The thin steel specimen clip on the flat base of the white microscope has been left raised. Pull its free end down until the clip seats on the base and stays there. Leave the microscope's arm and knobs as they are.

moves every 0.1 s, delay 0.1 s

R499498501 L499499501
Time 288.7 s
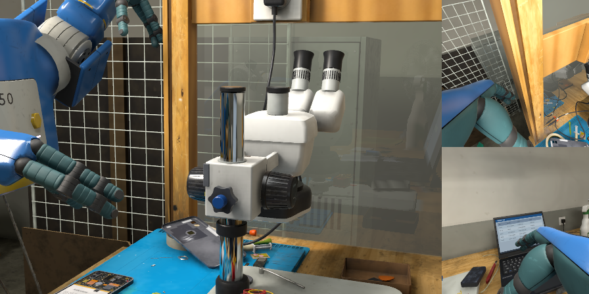C510 R470534392576558529550475417096t515488623i521606624m504606625e356566405 L467490517534590473458489410096t515512623i521394624m504394625e461434584

Rt507504501i500503499m500501500
Rt537527501i501509496m500509499
Rt558557487i503525486m500522495
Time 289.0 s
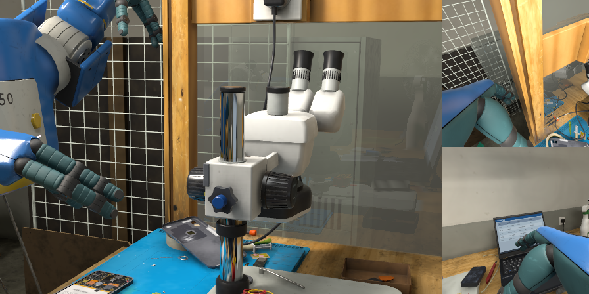C510 R470534392576558529550475417096t519490624i521607624m504607625e356566405 L467490517534590473458489410096t515512623i521394624m504394625e461434584

Rt552583467i505531479m500539482
Rt513590453i505531475m500536479
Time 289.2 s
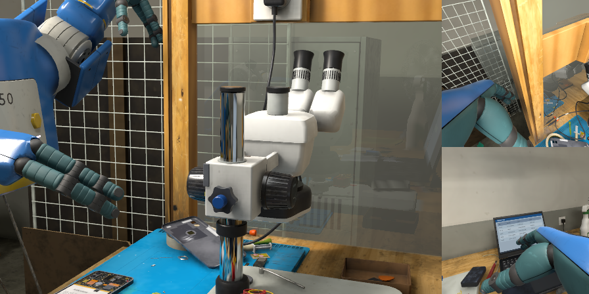C510 R470534392576558529550475417083t562522620i523620617m504621623e356566405 L467490517534590473458489410096t515512623i521394624m504394625e461434584

Rt487565462
Ri501503496m500508493
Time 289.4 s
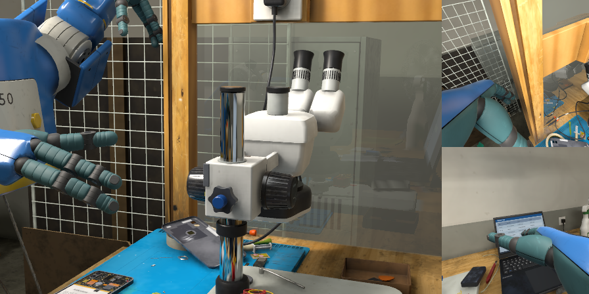C510 R470534392576558529550475417047t578581586i526640601m504647608e356566405 L467490517534590473458489410096t515512623i521394624m504394625e461434584

Rt487510496i498496504m500499501
Rt494495506i493473521m500472517
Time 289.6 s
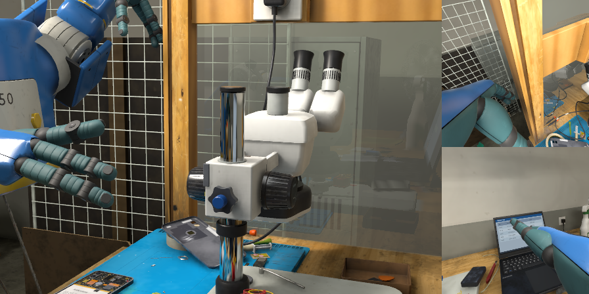C510 R470534392576558529550475417031t563600576i527641600m504651604e356566405 L467490517534590473458489410096t515512623i521394624m504394625e461434584

Rt492480512i491443526m500426517
Rt482465511i493423518m502401481
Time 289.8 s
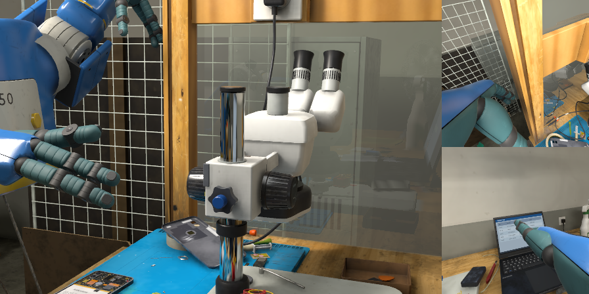C510 R470534392576558529550475417017t558598580i522625614m504636616e356566405 L467490517534590473458489410096t515512623i521394624m504394625e461434584

Rt471456501i497439506m502423454
Rt471461495m503464454
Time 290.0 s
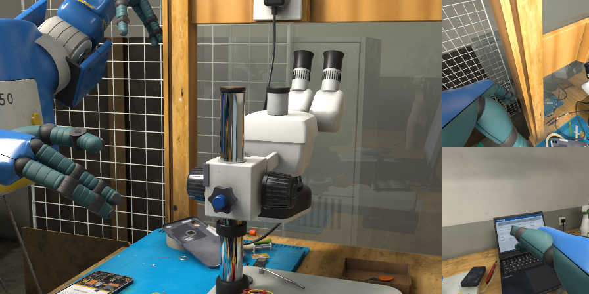C510 R470534392576558529550475417000t547578589i517571629m504561610e356566405 L467490517534590473458489410096t515512623i521394624m504394625e461434584

Rt480474493i500490498
Rt491490496
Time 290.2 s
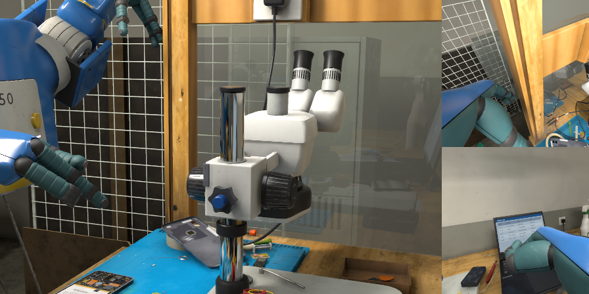C510 R470534393576558529550475417000t529552585i517554626m506544578e356566405 L467490517534590473458489410096t515512623i521394624m504394625e461434584

Rt496497497i499499500m500500498
R500499501502500501500t497498498i500495498m500500499
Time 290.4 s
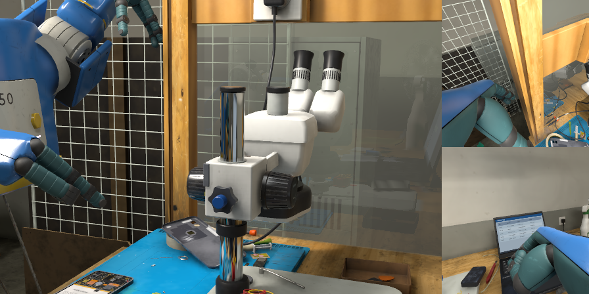C510 R470534392576558529550475417000t523546582i517553626m506544575e356566405 L467490517534590473458489410096t515512623i521394624m504394625e461434584

R500499500506499503500t498498499
R500499498511498506500
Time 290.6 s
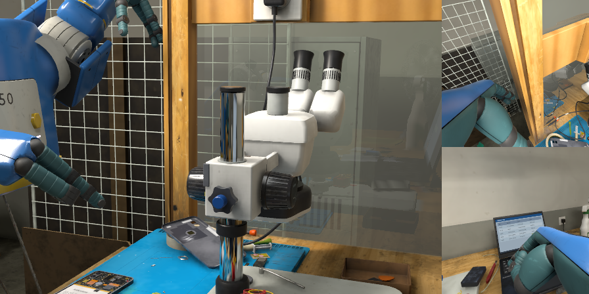C510 R470535393575558530551477417000t522545580i517549625m506544575e357565404 L467490517534590473458489410096t515512623i521394624m504394625e461434584

R501499497515496508500i500502501
R501499496520494511500i500502501
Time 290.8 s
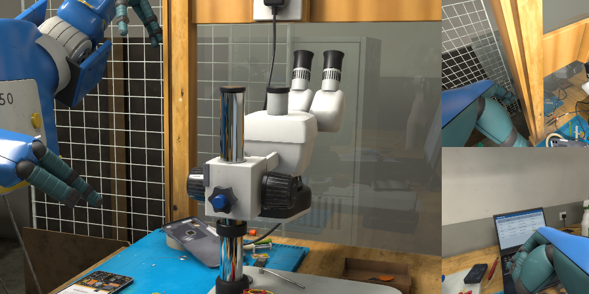C510 R470535392572559536553487416000t521544580i518546624m506544574e359563400 L467490517534590473458489410096t515512623i521394624m504394625e461434584

R502499495523491513500
R501499495525489514500
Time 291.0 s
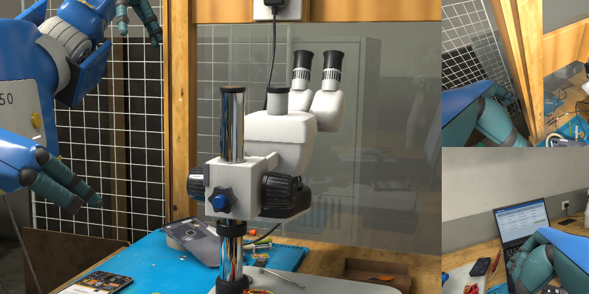C510 R470535392566558548557503418000t521544580i517548624m506544574e361559395 L467490517534590473458489410096t515512623i521394624m504394625e461434584

R501499496526489515500e522482477
R501500497527493516500
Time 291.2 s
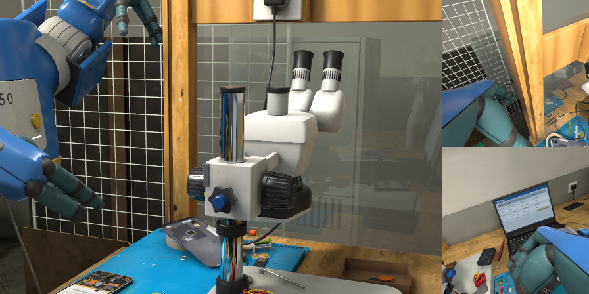C510 R470535391556555562562522425000t521544580i518548625m506544574e365556390 L467490517534590473458489410096t515512623i521394624m504394625e461434584

R501500498527498517500
R500500499526504518500
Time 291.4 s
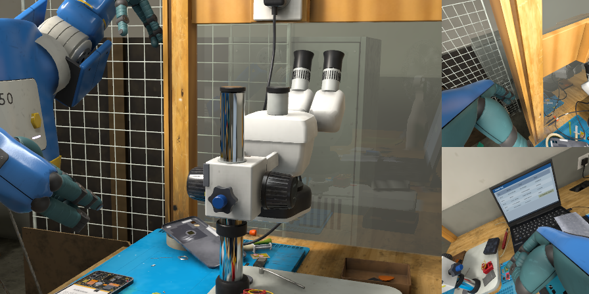C510 R470535391547548574561542433000t521544580i518548625m506544574e369553387 L467490517534590473458489410096t515512623i521394624m504394625e461434584

R499500499524509518500
R498500500523513518500
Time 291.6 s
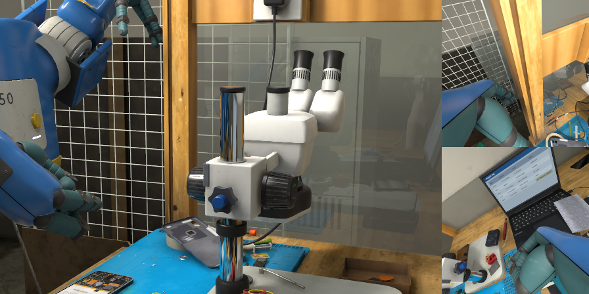C510 R470535391544540580553561441000t521544580i518548625m506544574e371550385 L467490517534590473458489410096t515512623i521394624m504394625e461434584

R498500500521515519500
R498500501521516519500
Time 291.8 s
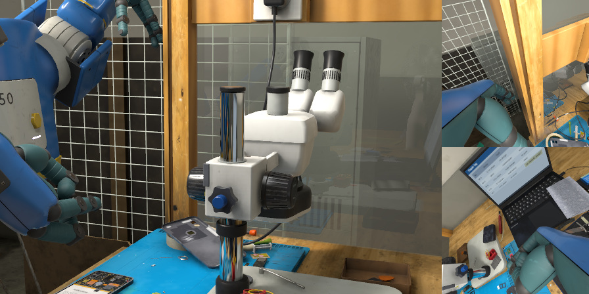C510 R470535390547533582539575447000t521544580i518548625m506544574e372549383 L467490517534590473458489410096t515512623i521394624m504394625e461434584

R499499501520517519500
R499500501520517519500e507494495
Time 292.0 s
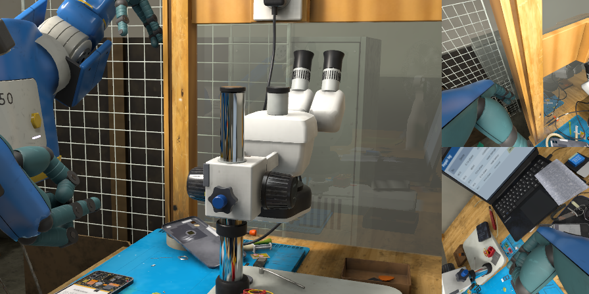C510 R470535390552528581523586455000t521544580i518548625m506544574e373547382 L467490517534590473458489410096t515512623i521394624m504394625e461434584

R499499500518518519500e501485491
R499499501518518519500e496480489
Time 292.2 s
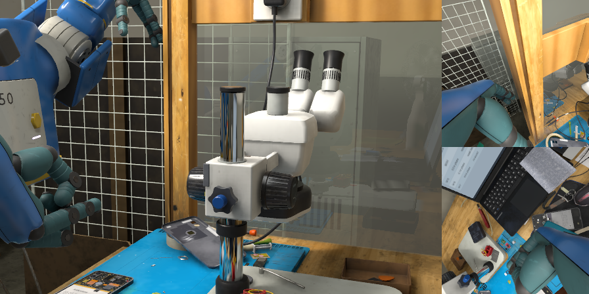C510 R470535390558524578507594465000t521544580i518548625m506544574e373545381 L467490517534590473458489410096t515512623i521394624m504394625e461434584

R499499501518519520500
R499498501518519520500
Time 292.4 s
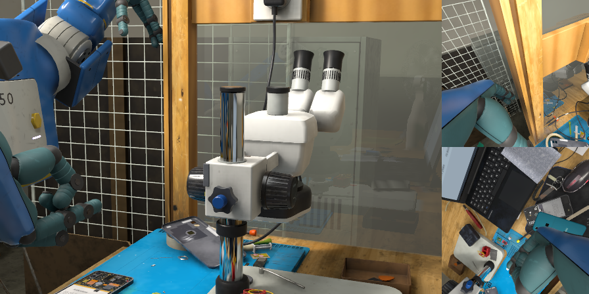C510 R471535390564524573491597477000t521544580i518548625m506544574e372541378 L467490517534590473458489410096t515512623i521394624m504394625e461434584

R500498500517519520500
R500498500516519520500
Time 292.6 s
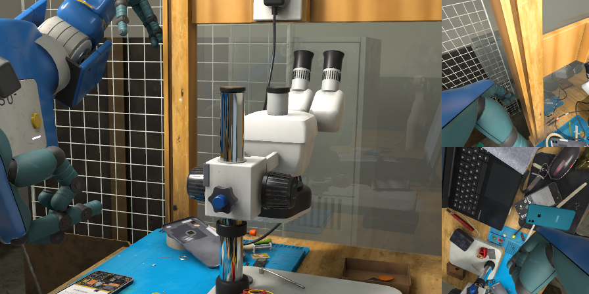C510 R471535389570524567475596491000t521544580i518548625m506544574e373538377 L467490517534590473458489410096t515512623i521394624m504394625e461434584

R500498500516520520500
R500498501516520520500
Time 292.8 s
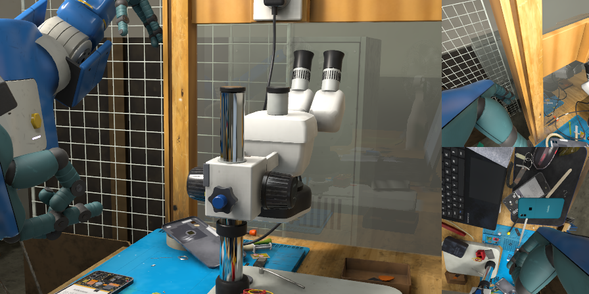C510 R471535389575527560462592506000t521544580i518548625m506544574e374536376 L467490517534590473458489410096t515512623i521394624m504394625e461434584

R501498501517519521500
R502497500516519521500
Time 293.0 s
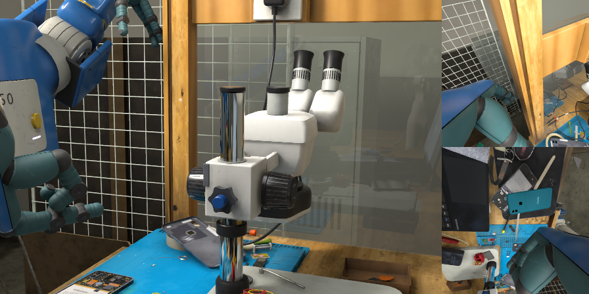C510 R471536389579531553452585521000t521544580i518548625m506544574e375534375 L467490517534590473458489410096t515512623i521394624m504394625e461434584

R502497499516520521500
R502498499515520521500
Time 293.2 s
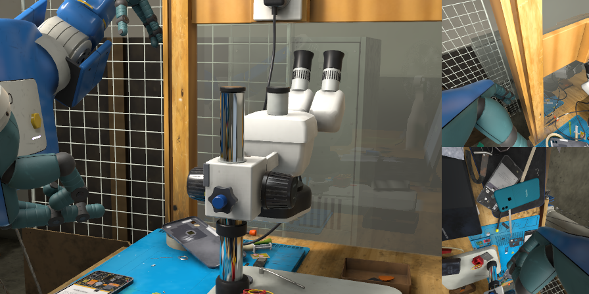C510 R472536388580538547444574537000t521544580i518548625m506544574e377531374 L467490517534590473458489410096t515512623i521394624m504394625e461434584

R502498499515520521500
R503497499514519521500
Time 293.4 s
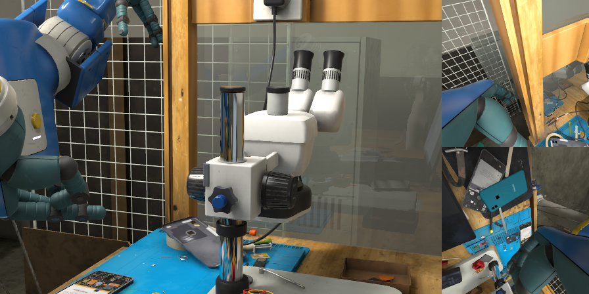C510 R473536387580545540440561552000t521544580i518548625m506544574e378529373 L467490517534590473458489410096t515512623i521394624m504394625e461434584

R504498498514520521500e512493497
R505498497514520521500
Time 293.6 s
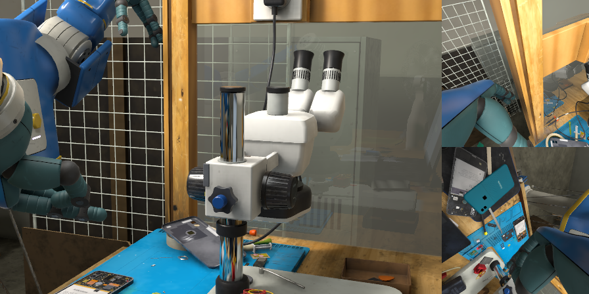C510 R473536387578552534440547565000t521544580i518548625m506544574e380528372 L467490517534590473458489410096t515512623i521394624m504394625e461434584

R505498497514520522500
R504497497514519522500
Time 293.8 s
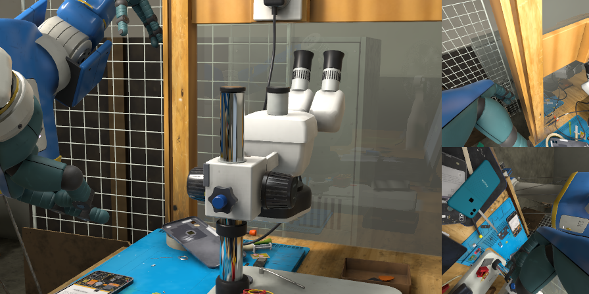C510 R474536386574560529444531577000t521544580i518548625m506544574e383526372 L467490517534590473458489410096t515512623i521394624m504394625e461434584

R505498496514519522500
R506498495513520522500
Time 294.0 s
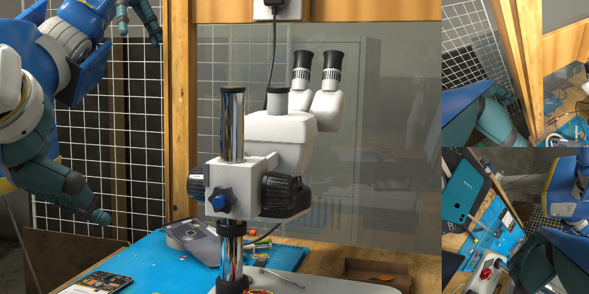C510 R475536385568569526451515586000t521544580i518548625m506544574e385525371 L467490517534590473458489410096t515512623i521394624m504394625e461434584

R507499495513520522500
R507499494513520522500
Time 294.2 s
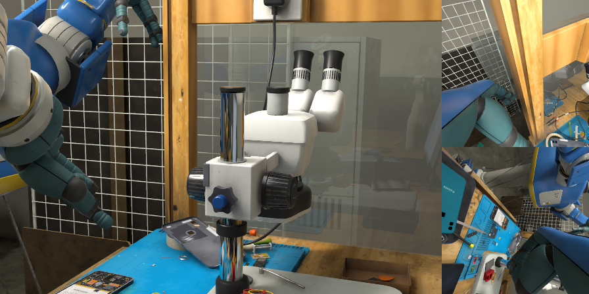C510 R476537383560576524462501593000t521544580i518548625m506544574e387523371 L467490517534590473458489410096t515512623i521394624m504394625e461434584

R507500494513520522500
R507499493512520522500
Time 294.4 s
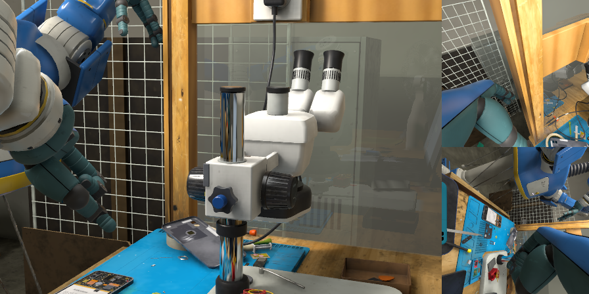C510 R477537382551583524476487596000t521544580i518548625m506544574e389522371 L467490517534590473458489410096t515512623i521394624m504394625e461434584

R508500492512519522500
R509500490512519523500
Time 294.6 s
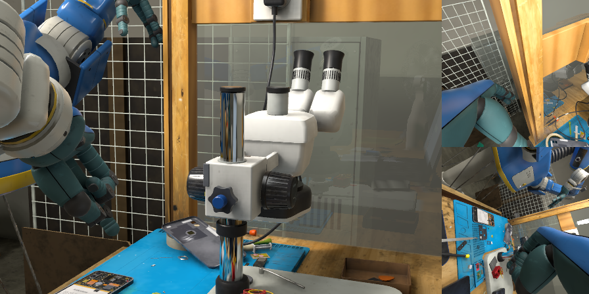C510 R478538380541588524492477597000t521544580i518548625m506544574e392521371 L467490517534590473458489410096t515512623i521394624m504394625e461434584

R510502490511520523500e518498501
R511502488511520523500e518498502
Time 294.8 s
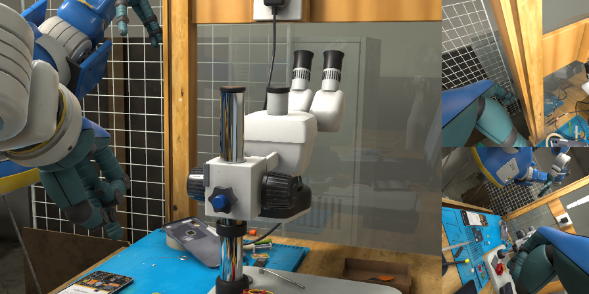C510 R480538378530591528508469595000t521544580i518548625m506544574e395520371 L467490517534590473458489410096t515512623i521394624m504394625e461434584

R511503487510520523500e519497502
R512503485510520523500
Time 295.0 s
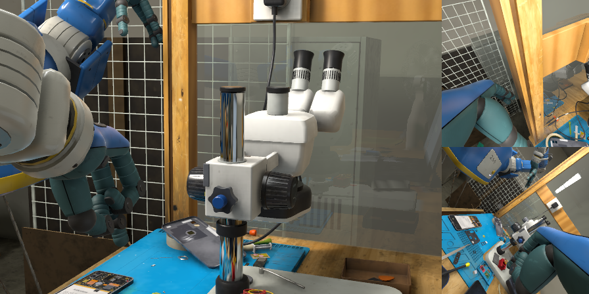C510 R482539376520593531526464590000t521544580i518548625m506544574e399519371 L467490517534590473458489410096t515512623i521394624m504394625e461434584

R513505483509521523500
R515505482507520521500
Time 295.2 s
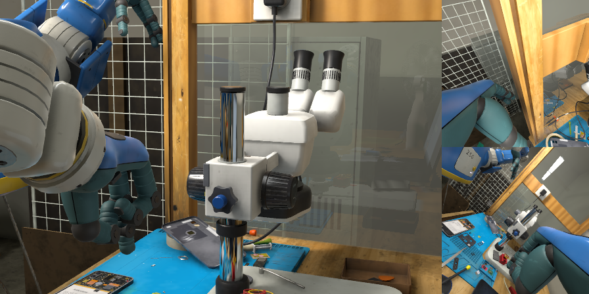C510 R484540373509593535544464583000t521544580i518548625m506544574e403518372 L467490517534590473458489410096t515512623i521394624m504394625e461434584

R515505481505518519500
R513504483503514515500
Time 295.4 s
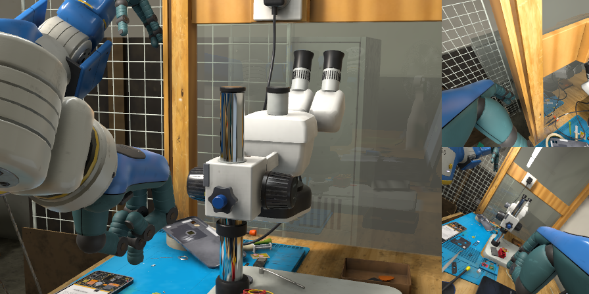C510 R487542369501592539559468574000t521544580i518548625m506544574e408517373 L467490517534590473458489410096t515512623i521394624m504394625e461434584

R511504485501511511500
R507502490500507506500
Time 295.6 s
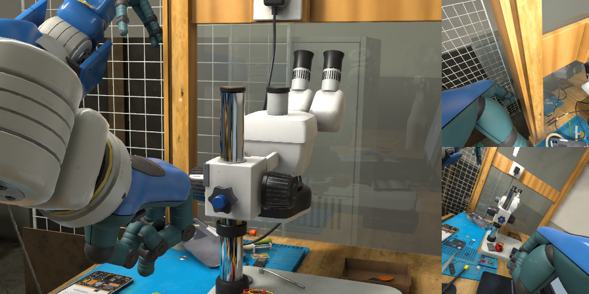C510 R489543365495591542569473567000t521544580i518548625m506544574e413515374 L467490517534590473458489410096t515512623i521394624m504394625e461434584

hold
R500499500
